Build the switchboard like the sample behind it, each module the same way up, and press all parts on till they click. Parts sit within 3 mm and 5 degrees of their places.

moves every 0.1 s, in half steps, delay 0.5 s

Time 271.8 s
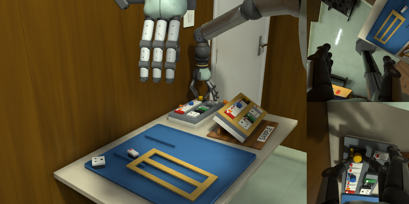C521 R559635619500600499591499459021t500479645i523578645m500518647r477578645e602524570 L506537396500600499528501596126t500576645i523426647m500426647r477426647e542455329

Ri500513491r500511492
Ri500510492
Rt500502500i500507494m500498500r500505495
Rt500505500m500494500
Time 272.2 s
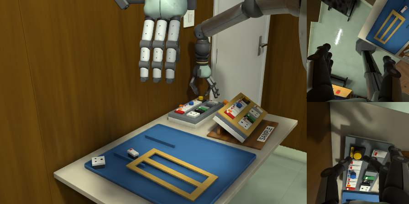C521 R559631619500600499591500459027t500476645i523586641m500521647r477586641e604522571 L506537396500600499527501596126t500576645i523426647m500426647r477426647e542455329

Rt500505500
Rt500505500m500494500
R500498497t500505500m500494500
Rt500505500m500494500
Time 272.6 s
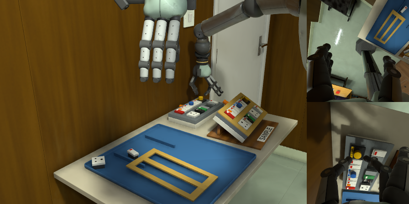C521 R559631619500600499591499459028t500476645i523600631m500522647r477598633e604522571 L506537396500600499528501596126t500576645i523426647m500426647r477426647e542455329

R500498497503500500500t500505500m500494500
Rt500505500m500494500
R503496497500500500500t500505500m500494500
Rt500505500m500495499
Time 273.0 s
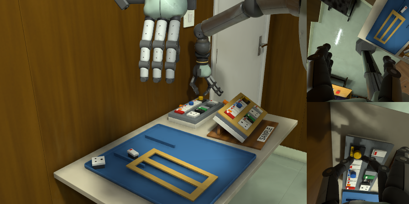C521 R559631619500600499591499459016t500482645i523598633m500515647r477598633e604522571 L506537396500600499528501596126t500576645i523426647m500426647r477426647e542455329

R500500497t500505500
R500508497t500505500
R502516496t500502499m500495498r500504497
R502520496t500503498i500502498m500493497r500502498
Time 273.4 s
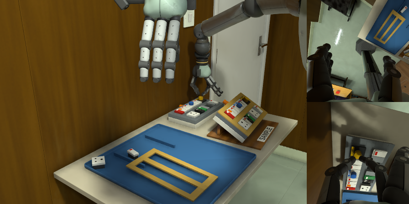C521 R559631619500600500591500459004t500487645i523598633m500509647r477598633e604522571 L506537396500600499528501596126t500576645i523426647m500426647r477426647e542455329

R502526496t500504498i500501500m500491497r500500499
R503528497t500508497i500498501m500488496r500496503
R503528497t500508497i500496503m500486495r500494505
Ri500494505r500494505
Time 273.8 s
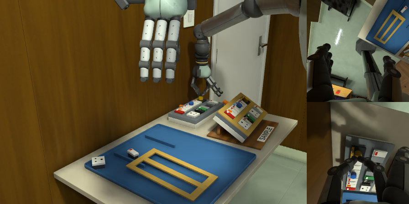C521 R559633619501600500591499459000t500491645i523598633m500506647r477598633e603523571 L506537396500600499528501596126t500576645i523426647m500426647r477426647e542455329

Ri500493505r500493505
R503528497i500493504r500493504
Ri500495503r500493504
R503524497i500497502m500487495r500495503
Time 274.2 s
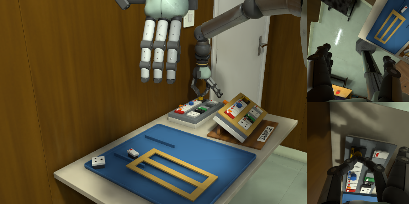C521 R559633619500600501591501458000t500491644i523596634m500504646r477598633e602524570 L506537395500600500528500596126t500576645i523426647m500426647r477426647e542455330

R503498497t500499499i500502499m500497498r500501500
R502468493t500484501i500510493m500516501r500510494
R499444473t500474501i500514489m500529501r500513491
R499436443500502500500t500475501i500511492m500529502r500510492
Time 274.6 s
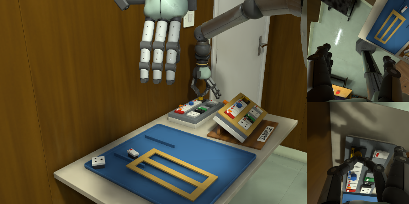C521 R559633619500600501591501458000t500491644i523588640m500504645r477589639e602524570 L506537395500600500528500596126t500576645i523426647m500426647r477426647e542455330

R497442412500504500500i500507494m500519500
R493456391500504500500r500504496
R486470384500504500500r500503498
R484480381499504499500i500501499m500501500r500502498e518488502
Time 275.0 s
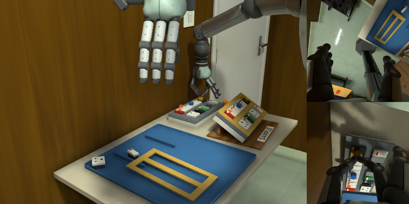C521 R558630618501600500591500459008t500485645i523593637m500510646r477593637e607520572 L505537396500600499527501596126t500576645i523426647m500426647r477426647e542455330

R485486382499504499500r500504496e503490500
R488486379499504499500r500504496
R489488378497506500500
R489490378
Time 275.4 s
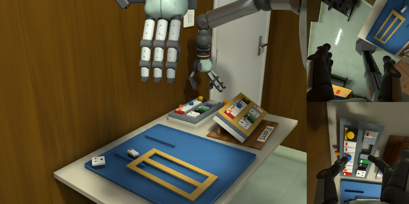C521 R557619598500600501590500456052t500464645i523602630m500534646r477597634e619516573 L507537395500600500527500596126t500576645i523426647m500426647r477426647e542455329

R487492375500504500500
R487494378499506499500e448496497
R487496378499506499500e434496494
R486496386500504500500e430500489
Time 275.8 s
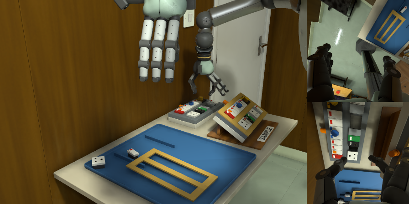C521 R553616572501600500588500453054t500463645i523602629m500535646r477601630e620514574 L506537396500600499527501596126t500576645i523426647m500426647r477426647e542455330

R489498401499504501500e434500488
R491500415499504501500e444504487
R498500439e452504487
R500500462499502499500e469506491
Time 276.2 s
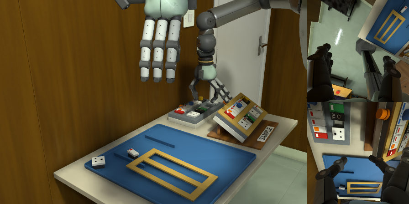C521 R551614545501600500586499449054t500463645i523602629m500535646r477602629e609514573 L506537396500600499527501596126t500576645i523426647m500426647r477426647e542455330

R498500480e480506494
R499502490e489500497
hold
hold
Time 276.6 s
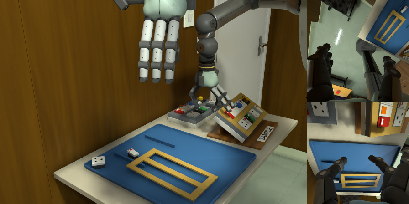C521 R548614525500600500585500447054t500463645i523602629m500535646r477602629e597514570 L506537396500600499528501596126t500576645i523426647m500426647r477426647e542455329

hold
hold
hold
R503500500
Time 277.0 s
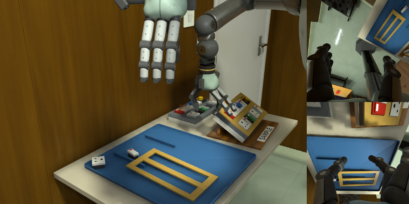C521 R548615521501600499584499446054t500463645i523602629m500535646r477602629e595515569 L506537396500600499528500596126t500576645i523426647m500426647r477426647e542455329

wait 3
B502504503
B507514510
B513528520
B518540528
B522548533
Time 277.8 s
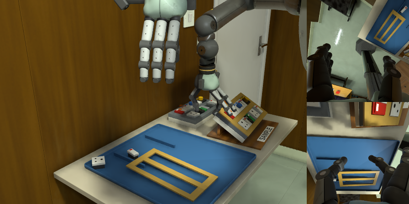C521 R548615521501600499584499446054t500463645i523602629m500535647r477602629e595515569 L506537396500600499528500596126t500576645i523426647m500426647r477426647e542455329

B523549535
B520543531
B515534524
B508519514
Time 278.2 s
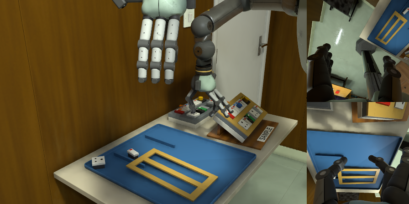C521 R539615512500600498587499450054t500463645i523602629m500535647r477602629e579515558 L503536386500600499524501597126t500576645i523426647m500426647r477426647e540455316

hold
hold
hold
hold
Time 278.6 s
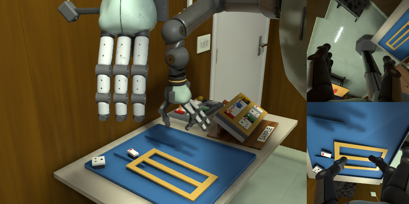C521 R514615483502600500591499459054t500463645i523602629m500535647r477602629e554515537 L490538352501600500514500599126t500576645i523426647m500426647r477426647e537455292

R493498490
hold
hold
hold
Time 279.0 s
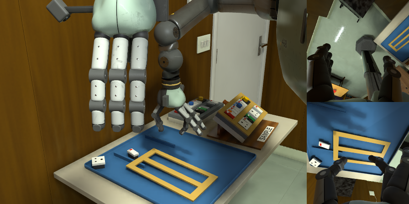C521 R514615482501600499592499460054t500463645i523602629m500535647r477602629e552515536 L492537351500600499512501599126t500576645i523426647m500426647r477426647e537455291

hold
hold
R493500501500508500500t500501500m500499500
R483500500500520500500
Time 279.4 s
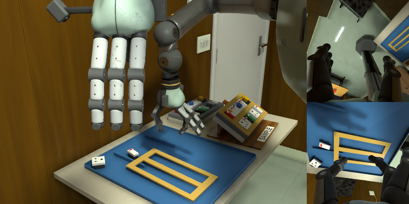C521 R512615480501600499592499460054t500463645i523602629m500535647r477602629e551515536 L490538350501600500512500599126t500576645i523426647m500426647r477426647e537455291

R473500498500532500500
R463500499500544500500
R453502503501556501500
R448504503501562501500
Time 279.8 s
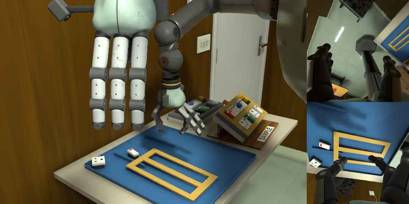C521 R513615481501600499591499460054t500463645i523602629m500535646r477602629e551515535 L491537351500600499512501599126t500576645i523426647m500426647r477426647e537455291

R445504503500566500500
R445504503500568500500e469504479
R443506504501568501500e467506476
R442506503501566501500e464508473
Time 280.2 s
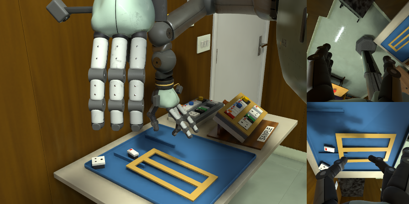C521 R505615481501600499577499436053t500464645i523602629m500534647r477602629e547516533 L491537350500600499512500599126t500576645i523426647m500426647r477426647e537455291

R445506503501566501500e467510474
R445506503500566503500e465510472
R445508503501568501500
R445510503500568500500
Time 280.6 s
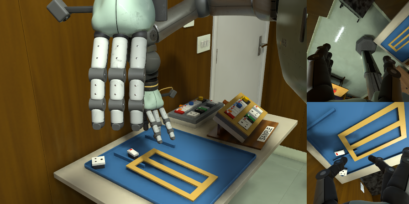C521 R493617482501600499535499406053t500464645i523602629m500534647r477602629e540517528 L491537350500600499512501599126t500576645i523426647m500426647r477426647e537455291

R445510503500566500500
R443512504501566501500
R443514504501568501500
R443516504501568501500
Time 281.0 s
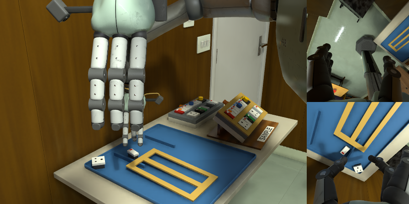C521 R479619483500600500485500401053t500464645i523602629m500534647r477602629e533520522 L491537350500600499512500599126t500576645i523426647m500426647r477426647e537455291

R445520503500566500500
R446524501500564500500
R455530502501556501500
R465532503501546501500
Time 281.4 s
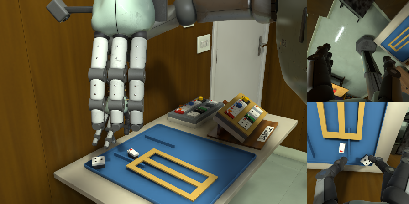C521 R466622484500600500438500422053t500464645i523602629m500534647r477602629e526524514 L491537350500600499512501599126t500576645i523426647m500426647r477426647e537455291

R477534502501530501500
R490528501500512503500
R500516500
R503504500
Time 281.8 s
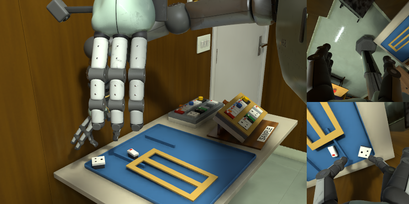C521 R454627484501600500408501461053t500464645i523602629m500534647r477602629e518530502 L491537350500600499512501599126t500576645i523426647m500426647r477426647e537455291

R503500500500500500500
R503500500
hold
hold
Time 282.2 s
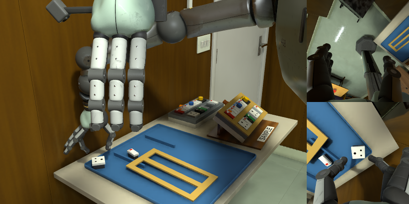C521 R449634485500600500402500479053t500464645i523602629m500534647r477602629e516534496 L491537350500600500512500599126t500576645i523426647m500426647r477426647e537455290

hold
hold
hold
hold
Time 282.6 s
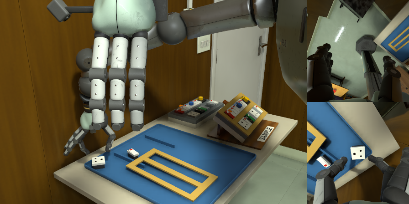C521 R449635485500600500402500479053t500464645i523602629m500534647r477602629e515534495 L491537350500600500512500599126t500576645i523426647m500426647r477426647e537455291

R503514503
R503530506
R505538506
R506536503
R503524500
R503512500
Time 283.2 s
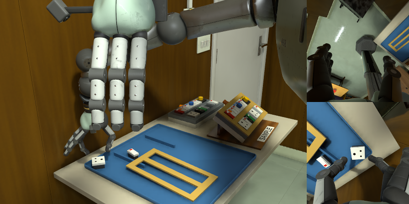C521 R449635485500600500402500479053t500464645i523602629m500534647r477602629e515535494 L491537350500600499512500599126t500576645i523426647m500426647r477426647e537455291

hold
R506500500
hold
hold
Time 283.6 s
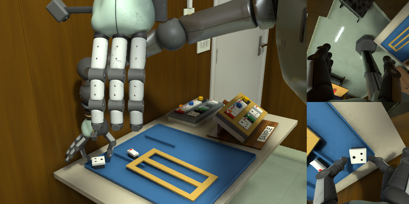C521 R449643486501600500402501479053t500464645i523602629m500534647r477602629e515539490 L491537350500600500512500599126t500576645i523426647m500426647r477426647e537455291

hold
hold
hold
R506496500
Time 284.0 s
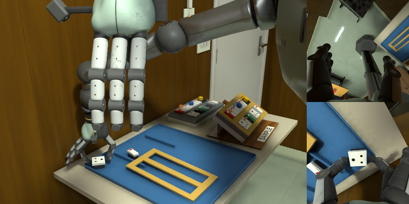C521 R449645486501600500402501479053t500464645i523602629m500534647r477602629e515540489 L491537350500600500512500599126t500576645i523426647m500426647r477426647e537455290

hold
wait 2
Rt500504500m500497500
Rt500505500m500495500
R504498499t500506500m500495500
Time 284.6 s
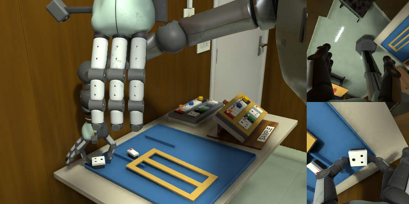C521 R449644486500600500402500479053t500464645i523602629m500534647r477602629e515539490 L491537350500600500512500599126t500576645i523426647m500426647r477426647e537455290

Rt500506500m500495500
Rt500502500m500499500
Rt500507498i500499501m500491498r500499502
Rt500513496i500495504m500479494r500496504
Rt500520493i500494505m500470489r500494505
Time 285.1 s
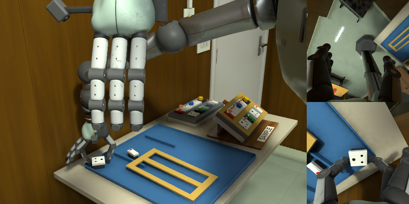C521 R449644486500600500402500479045t500468645i523602629m500531647r477602629e515539490 L491537350500600500512500599126t500576645i523426647m500426647r477426647e537455290

R506488500t500519494i500494505r500494505
R504474502t500520494i500494505m500470489r500494505
R507452504i500493505r500494505
R511430506500498500500i500493504r500493505e506458538
R526424522500488500500t500519494i500493504e520450559
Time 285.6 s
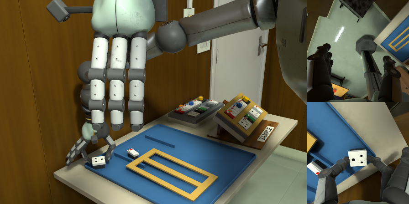C521 R449645486500600500402500479039t500471645i523600631m500528646r477601631e515539490 L491537350500600500512500599126t500576645i523426647m500426647r477426647e537455291

R551426548500474500500i500493504e537442583
R573442569500462500500i500493504r500496502e555446594
R584458577500456500500i500493504r500496503
R587468580499454499500i500493503r500495503
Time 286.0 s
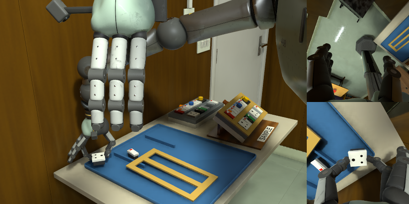C521 R449637486500600500402500479039t500472645i523592637m500528646r477593637e516534497 L491537350500600500512500599126t500576645i523426647m500426647r477426647e537455290

R585474582499454499500
R587480583500454500500r500501499
R588484582500452500500i500499501r500500499
R585484579500452500500r500499500
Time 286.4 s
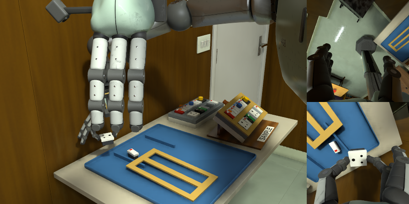C521 R461623497499600501409500458039t500472644i523584642m500528646r477587641e529522518 L491537350500600500512500599126t500576645i523426647m500426647r477426647e537455290

R587488580499452499500r500497502
R585490579499454499500r500495502e575484533
R588492582501452499500
R585494579501452501500r500498501
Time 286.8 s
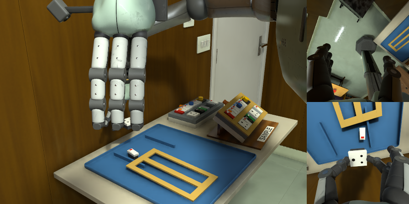C521 R480618516499600500430500429039t500472644i523578645m500528646r477585642e548518534 L491537350500600499512500599126t500576645i523426647m500426647r477426647e537455290

R588496582500452500500r500498501
R590496583500452500500
R587498580500452500500
R584500577500454500500
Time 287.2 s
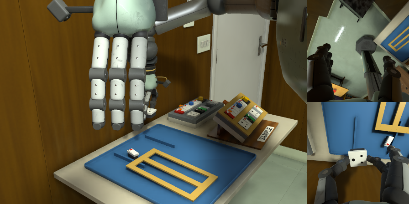C521 R498616534500600499460499409039t500472644i523578645m500528646r477580644e568515542 L491537351500600499512500599126t500576645i523426647m500426647r477426647e537455291

R587502580501452499500
R587504580501450499500
R587506580500452500500
R585508579501452501500
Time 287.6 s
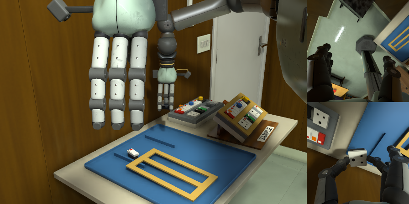C521 R517615553500600499495499400039t500472644i523578645m500528646r477578645e586515545 L491537351500600499512501599126t500576645i523426647m500426647r477426647e537455291

R585512579501452501500
R587516578500452500500
R584522577501454501500
R572530567501460501500
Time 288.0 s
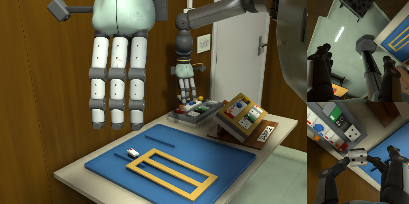C521 R536616571501600499531499405039t500472644i523578645m500528646r477578645e599516545 L491537351500600499512501599126t500576645i523426647m500426647r477426647e537455291

R558538553501468499500
R534538531503480500500
R517534512501490501500
R503522500
